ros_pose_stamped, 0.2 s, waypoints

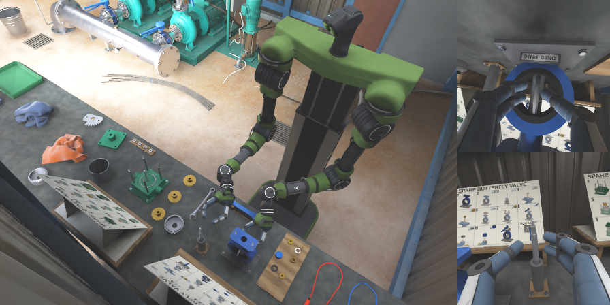R 614 -139 1006, 100 8 -2, 8 -100 0, 32, tips 0 -25 145, 12 23 147, -12 23 147. L 553 32 891, 83 -14 -54, 14 99 -6, 21, tips 0 20 145, 12 -18 146, -12 -19 147. Base. Camera 1047 241 2207, -51 -35 -79, -60 80 3
right_pose: {position: {x: 0.6137, y: -0.1391, z: 1.0063}, orientation: {x: -0.714, y: -0.029, z: -0.699, w: 0.025}}
right_gripper: {position: 0.0315}
right_thumb: {thumb_x: 0.0000, thumb_y: -0.0251, thumb_z: 0.1454}
right_index: {index_x: 0.0115, index_y: 0.0235, index_z: 0.1466}
right_middle: {middle_x: -0.0115, middle_y: 0.0235, middle_z: 0.1466}
left_pose: {position: {x: 0.5533, y: 0.0323, z: 0.8911}, orientation: {x: 0.046, y: 0.876, z: -0.057, w: 0.477}}
left_gripper: {position: 0.0213}
left_thumb: {thumb_x: 0.0000, thumb_y: 0.0197, thumb_z: 0.1451}
left_index: {index_x: 0.0115, index_y: -0.0184, index_z: 0.1461}
left_middle: {middle_x: -0.0115, middle_y: -0.0190, middle_z: 0.1467}
base: {forward: 0.0000, left: 0.0000, turn_left: 0.000}

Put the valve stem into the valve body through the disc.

right_pose: {position: {x: 0.6357, y: -0.1358, z: 1.0057}, orientation: {x: -0.705, y: -0.015, z: -0.709, w: 0.015}}
right_gripper: {position: 0.0316}
right_thumb: {thumb_x: 0.0000, thumb_y: -0.0254, thumb_z: 0.1455}
right_index: {index_x: 0.0115, index_y: 0.0238, index_z: 0.1467}
right_middle: {middle_x: -0.0115, middle_y: 0.0238, middle_z: 0.1467}
left_pose: {position: {x: 0.5270, y: 0.0314, z: 0.8924}, orientation: {x: 0.047, y: 0.876, z: -0.058, w: 0.477}}
left_gripper: {position: 0.0217}
left_thumb: {thumb_x: 0.0000, thumb_y: 0.0192, thumb_z: 0.1455}
left_index: {index_x: 0.0115, index_y: -0.0186, index_z: 0.1461}
left_middle: {middle_x: -0.0115, middle_y: -0.0193, middle_z: 0.1467}
